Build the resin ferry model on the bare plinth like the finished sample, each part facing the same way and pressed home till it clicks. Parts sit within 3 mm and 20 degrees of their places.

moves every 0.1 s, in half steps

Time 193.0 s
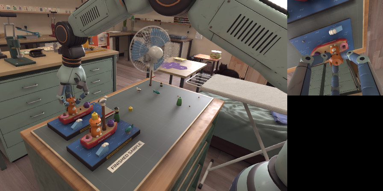C526 R434573395484598507402485487028t500480644i520513645m480512645e516483352

R500498500
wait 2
Rt500517492i478487488m522487488
Rt500501500i499500500m501500500
Rt500498500i501501500m499501500
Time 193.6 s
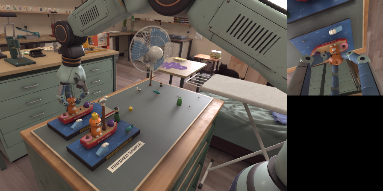C526 R434572395484599507402485487032t500478646i521514646m478513646e516483352

Rt500496500i503502500m497502500
Rt500493500i504502500m496502500
Rt500492500i505502500m494503500
Rt500494501i504501501m497501501
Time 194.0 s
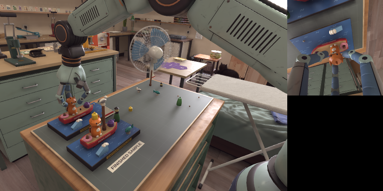C526 R434572395484599507402485488044t500471645i526516646m474516646e516483352

hold
Rm500500501
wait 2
R514474505t500499500m499500500
R531448512
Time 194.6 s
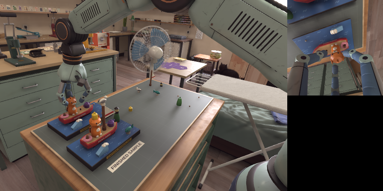C526 R436569396484598507402485487047t500468646i528516647m473516647e517482352

R565442524501504502500
R592456534501510504500
R610470541503528508500
R615486542505548514500
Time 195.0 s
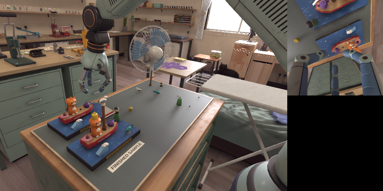C526 R456560404480597511402480502048t500468646i528516647m472516647e530465352

R618496542503560515500
R616502543500564513500
R618508545497566512500
R615512544493568510500
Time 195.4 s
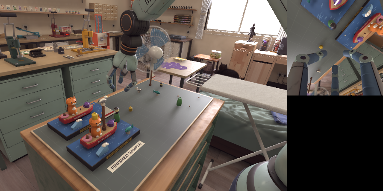C526 R481561414477595521417470547048t500468646i528516647m472516647e545453351

R615516544490570510500
R613520546490570510500
R613522546490570510500
R611524542490570510500
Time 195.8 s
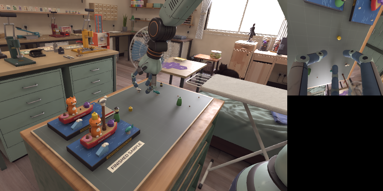C526 R506566424481595524456470584048t500468646i528516647m472516647e554450355

R612526544491570512500
R610528545492570513500
R610532545493568518500
R608536545494564522500
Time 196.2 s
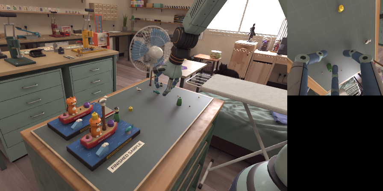C526 R530572434481594527508474596048t500468646i528516647m472516647e563450361

R596534539495556524500
R582532534499544523500
R570534528500528517500
R560534528500516510500
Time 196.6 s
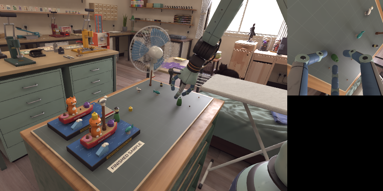C526 R548579442475592531538479590048t500468646i528516647m472516647e571453369

R542534524
R527532517501502502500
R513520508
hold
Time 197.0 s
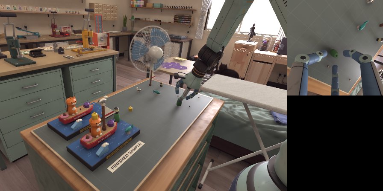C526 R553585445475591532540480589048t500468646i528516647m472516647e574458374

hold
hold
R498510507t500504500i495497500m505498500
R498522514
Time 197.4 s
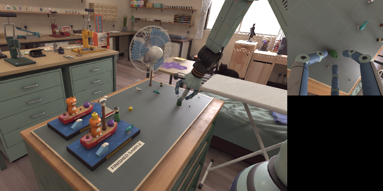C526 R553586446475591532540480589043t500470646i525515647m474515647e574458375

R497528512t500504500i495497500m505498500
R498528507t500504500i495497500m504497500
R497524502t500504500i495497500m504497500
R497520502t500504500i495497500m504497500
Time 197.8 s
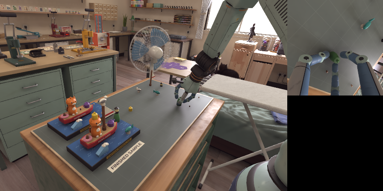C526 R552592447475591532540480589031t500475646i519512647m479512647e573463379

R498516504t500504500i495497500m505497500
R500510503t500504501i495497500m505497500
R498504501t500504501i495497500m505497500
R500502500t500501500i497498500m501500500
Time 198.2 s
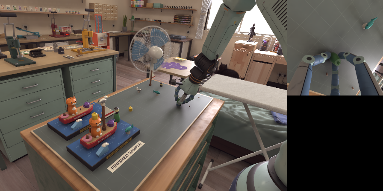C526 R552594448475591532540480589023t500479647i515509648m483510647e573464381

Rt500513493i483490489m517490490
Rt500526485i468481475m532481476
Rt500530481i464479468m535479469
Rt500524486i471483477m529482477
